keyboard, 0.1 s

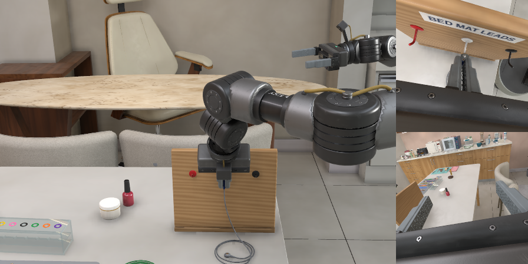R 308 338 1484, -99 7 -16, -16 -5 99, 110. L 49 520 1032, 3 86 51, 100 0 -5, 4. Camera 679, -1 36 93, 100 2 0

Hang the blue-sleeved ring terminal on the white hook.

L> d1 f2 w1 i1 x4
